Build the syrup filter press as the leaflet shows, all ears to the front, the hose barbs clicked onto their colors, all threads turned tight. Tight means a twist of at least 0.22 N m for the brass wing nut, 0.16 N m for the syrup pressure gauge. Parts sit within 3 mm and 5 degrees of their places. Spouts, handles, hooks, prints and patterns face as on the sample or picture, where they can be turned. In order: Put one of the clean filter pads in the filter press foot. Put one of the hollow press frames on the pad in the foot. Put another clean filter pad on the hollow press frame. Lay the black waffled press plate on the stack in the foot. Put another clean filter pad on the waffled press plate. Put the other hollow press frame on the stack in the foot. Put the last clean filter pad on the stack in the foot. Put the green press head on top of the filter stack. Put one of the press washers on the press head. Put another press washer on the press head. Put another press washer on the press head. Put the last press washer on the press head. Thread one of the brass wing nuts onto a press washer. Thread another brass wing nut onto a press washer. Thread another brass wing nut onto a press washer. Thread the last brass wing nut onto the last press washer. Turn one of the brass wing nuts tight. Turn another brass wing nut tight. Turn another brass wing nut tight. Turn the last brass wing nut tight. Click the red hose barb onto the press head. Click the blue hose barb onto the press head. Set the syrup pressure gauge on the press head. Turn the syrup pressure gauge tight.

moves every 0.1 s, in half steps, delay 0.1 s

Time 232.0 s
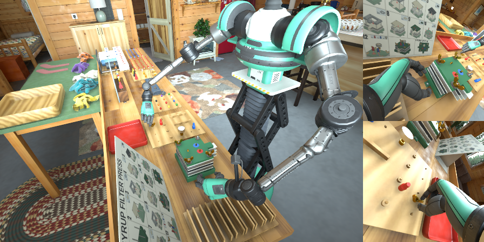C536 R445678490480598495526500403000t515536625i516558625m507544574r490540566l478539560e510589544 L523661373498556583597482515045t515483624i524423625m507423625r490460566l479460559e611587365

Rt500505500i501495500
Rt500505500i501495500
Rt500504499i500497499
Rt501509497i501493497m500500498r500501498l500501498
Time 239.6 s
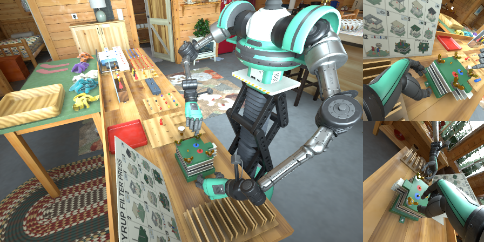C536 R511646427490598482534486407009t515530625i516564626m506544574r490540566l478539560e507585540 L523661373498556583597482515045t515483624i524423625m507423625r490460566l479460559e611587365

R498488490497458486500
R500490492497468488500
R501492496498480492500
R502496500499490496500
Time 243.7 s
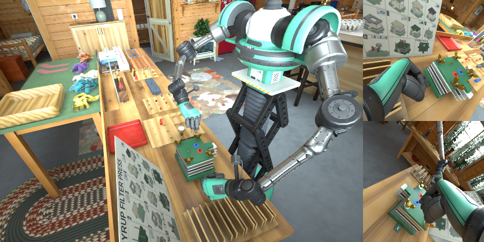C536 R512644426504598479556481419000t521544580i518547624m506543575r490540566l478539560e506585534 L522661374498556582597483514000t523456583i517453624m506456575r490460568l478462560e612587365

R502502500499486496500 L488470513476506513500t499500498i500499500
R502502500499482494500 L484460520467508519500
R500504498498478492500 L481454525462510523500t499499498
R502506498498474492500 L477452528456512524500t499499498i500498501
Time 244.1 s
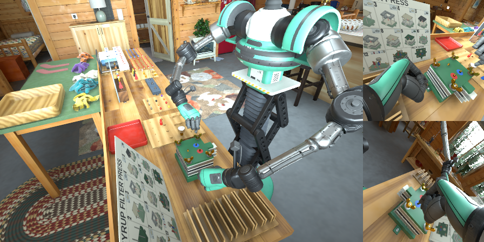C536 R512645425511597479565477428000t521544580i518547624m506543575r490540566l478539560e506586530 L519654377494573568599499510000t522457582i518455624m507456574r490460566l478462560e618581362

R501506496498472492500 L474456530454512524500i500498501
R501506496498468490500 L473466537455512526500t499499499
R501506496498470490500 L472482541456512524500
R501506496498474492500 L469494546458512524500e480480492
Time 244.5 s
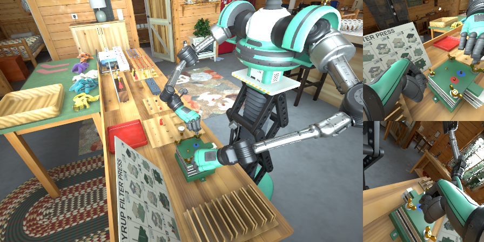C536 R513646425522596481578471444000t521544580i518547624m506543575r490540566l478539560e508588521 L513647384484590540598518498000t521456580i518453624m507456574r490460566l478462560e620575359

R500504498501476494500 L471500543462512521500
R500502500501480494500 L476502538467510519500
R502502498499486496500 L479502535473508516500
R502502498500488498500 L482502531476506513500e506546519
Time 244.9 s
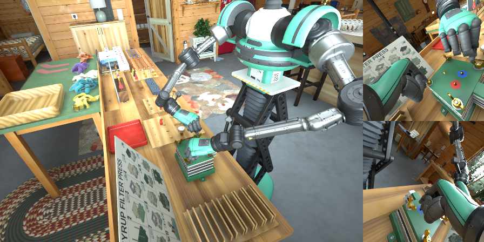C536 R513647424529594484584467456000t521544580i518547624m506543575r490540566l478539560e509588512 L507648392473594519594530484000t521456580i518453624m507456574r490460566l478462560e616575359

R502502500500488498500 L484502522478504513500e509548521
R502502500500492498500 L489502515484504510500e506536517
R502502500500496498500 L493502508491502504500e502520510
R498500500 L498500500
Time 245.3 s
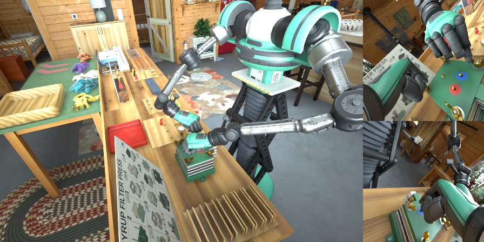C536 R514647424531594486586466462000t521544580i518547624m506543575r490540566l478539560e510588508 L504648395467594508591534478000t521456580i518453624m507456574r490460566l478462560e617583363

hold
R500498500
hold
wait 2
R500514500 L502510502
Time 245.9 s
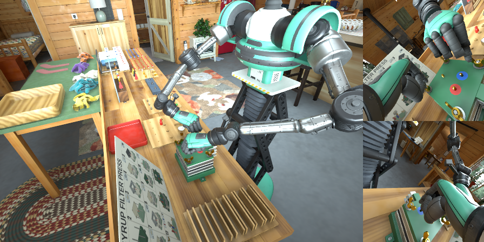C536 R514647424531594486586466462000t521544580i518547624m506543575r490540566l478539560e510587508 L504648395467594508591534478000t521456580i518453624m507456574r490460566l478462560e617583363

R500528500502500502500 L507520503
R498528500 L509522502500500502500
R494522501 L508520498
R490512502 L510514498
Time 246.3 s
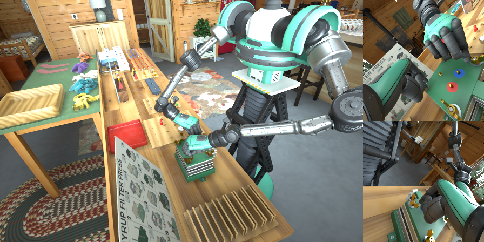C536 R513652424531594487586466462000t521544580i518547624m506543575r490540566l478539560e511589505 L505652395466594508591535478000t521456580i518453624m507456574r490460566l478462560e618585364

R487504505 L511506495
R484500512e494492501 L513502487
R486500519e490494512 L514500481
R494500528e490500529 L505498474
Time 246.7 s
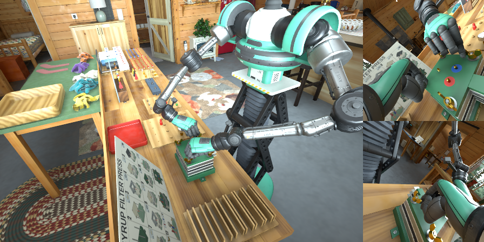C536 R511654426531594487586466462000t521544580i517549625m506543575r490540566l478539560e511588506 L508653393466594508591535478000t521456580i518452625m507456574r490460566l478462560e620583363

R505502534i500498499e491506541 L495500468
R519502531 L483498469i499501500
R528502527500498498500i500498499 L473498471
R534500515 L467498483
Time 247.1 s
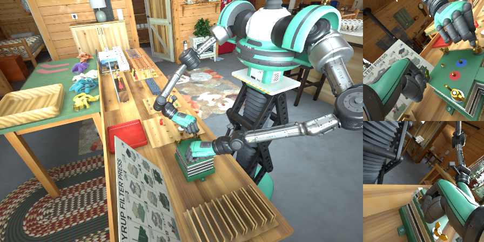C536 R512654432530594487586467462000t521544580i518545623m506543575r490540566l478539560e509589515 L506653387466594508591535478000t521456580i518455624m507456574r490460566l478462560e616578361

R535500502i499501501 L467498497i499498501
R528500488 L472498510
R520500479i499503501 L480498521i499496501
R509500474i499505502 L492500528i499494502
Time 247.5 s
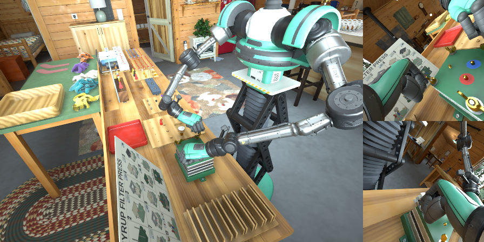C536 R519654431531594487586466463000t521544580i518542622m506543575r490540566l478539560e510591515 L500653387466594508591535478000t521456580i518456623m507456574r490460566l478462560e611580361

R497500470i499506502 L503500534i499496502
R485500470i499506502 L516500533
R476498475 L524500527i499499500
R467498483i499505502 L531502518i499499500
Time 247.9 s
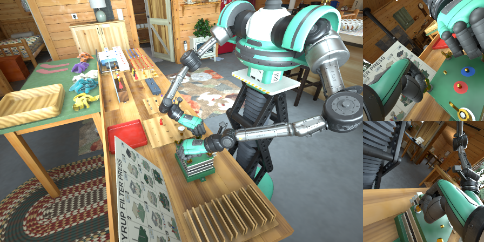C536 R517654426532594487586465463000t521544580i517548624m506543575r490540566l478539560e512590507 L501653394466594508591535478000t521456580i517451625m507456574r490460566l478462560e615585364

R464498494 L534502505
R469500507 L529502492i499498501
R476500520 L520500481
R488500527i500496499 L511500475i500501500
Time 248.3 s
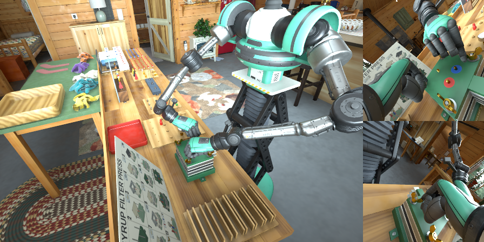C536 R511654425532594487586466463000t521544580i516554626m506543575r490540566l478539560e512588504 L507654394466594508591535478000t521456580i517449626m507456574r490460566l478462560e620583363

R501500533i500495499e485500542 L499498467i500501500
R514500534i501495498e486504550 L484498467i500504499
R528502533i500497499e492508549 L475498469i500503499
R533502521i500501500 L469496480
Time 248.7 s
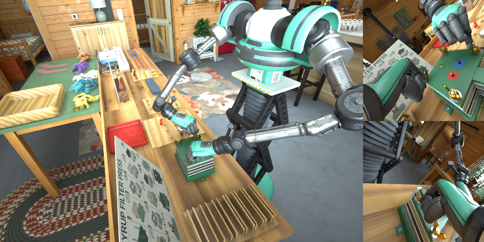C536 R511654431531594486586466462000t521544580i517548624m506543575r490540566l478539560e509589514 L506654388467594509591535478000t521456580i517453624m507456574r490460566l478462560e616579361

R537502508i499503501 L465496491
R534502495i499502501 L468498505
R525500484i499503501 L475498516
R515500474i499502501 L487500525i499496501
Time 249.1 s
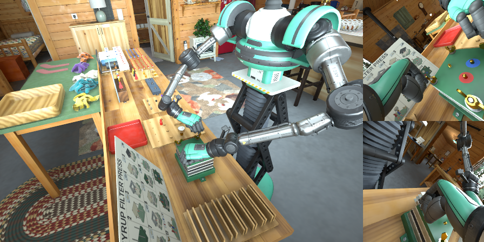C536 R518654432531594487586466463000t521544580i517546624m506543575r490540566l478539560e510590516 L500654387467594508591534478000t521456580i518455624m507456574r490460566l478462560e611579361

R504500471 L497500531i499496501
R489498470 L510500535i499496501
R477498472i499503501 L521500532i499495502
R469498480i499503501 L530500524i499495502
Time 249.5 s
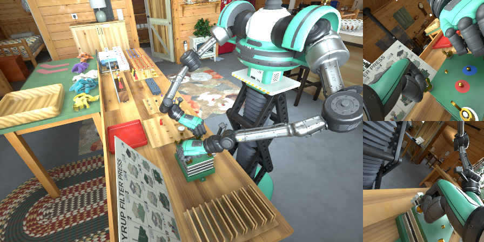C536 R518654426532594487586466463000t521544580i517547624m506543575r490540566l478539560e511590508 L501654393466594508591535478000t521456580i517453624m507456574r490460566l478462560e614585364

R465498491 L533500511
R468500505 L530502496
R474500514i500498499 L524500487i499500500
R485500524i500497499 L511500477i500502500
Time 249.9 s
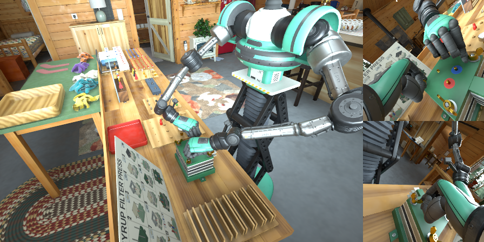C536 R512654425532594487586466463000t521544580i516552626m506543575r490540566l478539560e512588504 L507654394466594508591535478000t521456580i516445626m507456574r490460566l478462560e620584363

R496500528i500497499 L502500473i500503499
R500500520i501495498 L499500476i500504499
Ri501495498 Li500506498
hold
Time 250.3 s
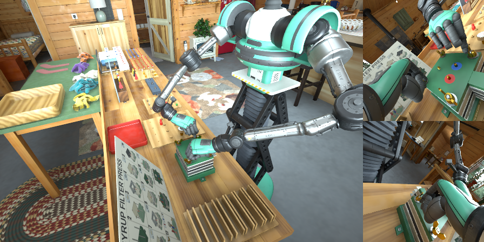C536 R510654430531594486586466462000t521544580i517549625m506543575r490540566l478539560e511589508 L508654393466594510591535477000t521456580i517446626m507456574r490460566l478462560e619581362

Ri499502501
Li500504499
Ri500501500 Li501506498
R500500502i500498499 L497500495i501507498
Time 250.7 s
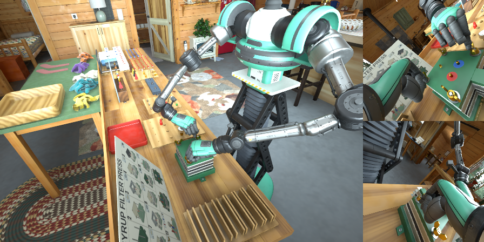C536 R511654429531594487586466462000t521544580i517548625m506543575r490540566l478539560e511589508 L508654390466594509591535478000t521456580i517452625m507456574r490460566l478462560e619581362

R509500512 L489498488i500503499
R517500521i500499500 L483498479i500501500
R526500523e493504541 L474498477i499498501
R532500515i500500501 L470498484i499497501
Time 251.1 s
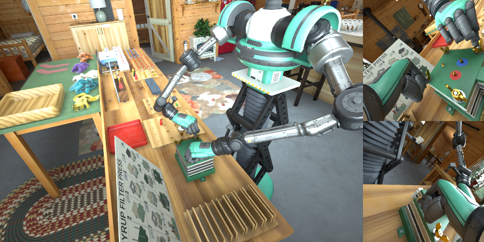C536 R513654432531594487586466462000t521544580i518545623m506543575r490540566l478539560e510590514 L506654387467594508591534478000t521456580i518458623m507456574r490460566l478462560e615578361

R533500503500500500500i500501500 L469498499
R528500490i499504501 L472498510
R518500480i499503501 L482498522
R508500472 L492500530i499497501
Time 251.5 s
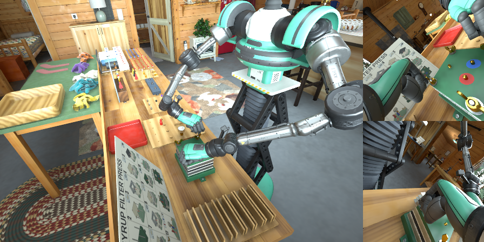C536 R519654432531594487586466462000t521543580i518544623m506543575r490540566l478539560e510591516 L500654387467594508591534478000t521457580i518457623m507456574r490460566l478462560e610580362

R495500468i499504501 L505500534i499496501
R483500471 L516500533i499496501
R474498477i499505502 L524500527i499495502
R466498485 L533502519i499495502
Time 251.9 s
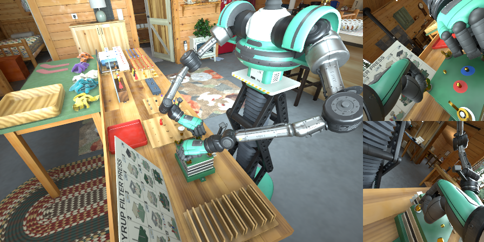C536 R517655426532594487586466462000t521543580i518546624m506543575r490540566l478539560e512590507 L501654394466594508591535478000t521456580i517453624m507456574r490460566l478462560e614585364

R464498496i499505502 L534502505i499495501
R469500507 L529500492i499499500
R478500519 L520500481i499500500
R488500527i501496499 L510500473i500503499
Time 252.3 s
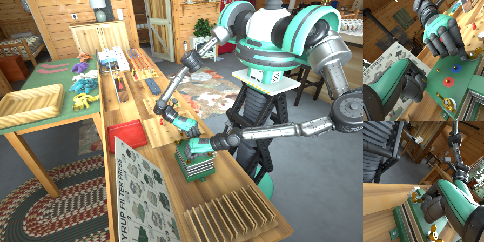C536 R511655425531594487586466462000t521544580i516555626m506543575r490540566l478539560e512588504 L507654394466594508591535478000t521456580i516445626m507456574r490460566l478462560e620584363

R501500533i501494498 L497500468
R514500534i501494498e488504548 L485500458i500504499
R529504528i501495499e492504547 L476500456i500503499
R535504519i501496499 L467498472i500501500
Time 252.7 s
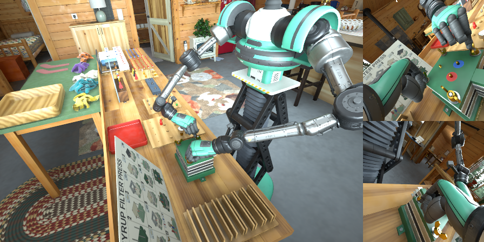C536 R511654432531594486586466462000t521544580i517548624m506543575r490540566l478539560e509589513 L507654388467594508591535478000t521456580i517453624m507456574r490460566l478462560e616579361

R536502506 L465498491i500502499
R532500495i500501500 L468498505
R523500485i499503501 L476498520i499497501
R515500476 L485500526
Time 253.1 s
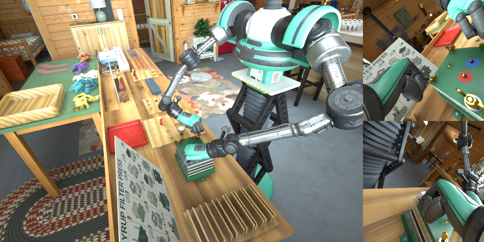C536 R518655432531594487586466462000t521544580i518542622m506543575r490540566l478539560e510591516 L500654387466594508591535478000t521456580i518459622m507456574r490460566l478462560e610579361

R501500469 L499500533i498494502
R489498468i499505502 L511500532i499495502
R477498472 L521500528i499497501
R469498480i499505501 L528500523i499499500
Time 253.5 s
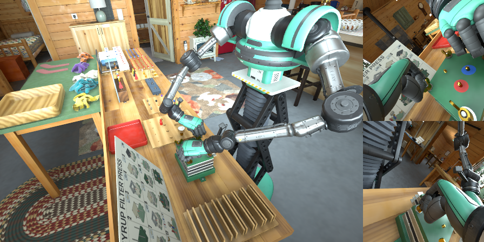C536 R518655426532594487586466462000t521544580i517547624m506543575r490540566l478539560e512590508 L501654393466594508591535478000t521456580i517451625m507456574r490460566l478462560e614584364

R467498491i499504501 L529500512i500503499
R471498500 L527500502i501506498
R478500511 L521500493i500505498
R483500518i500499499 L517500486i501506498
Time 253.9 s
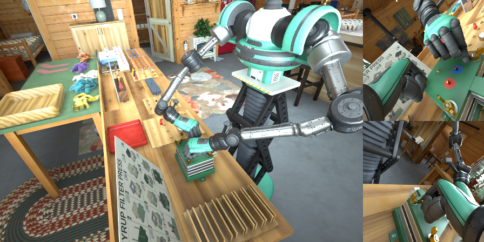C536 R512655424532594487586466463000t521544580i516553626m506543575r490540566l478539560e512589504 L506654395466594508591535478000t521456580i516448626m507456574r490460566l478462560e619585364

R486500521 L512500481i501507497
R490500521 L508500480i501509497
R494500518i501495498 L504500483i501510496
Ri501494498 Li502511496
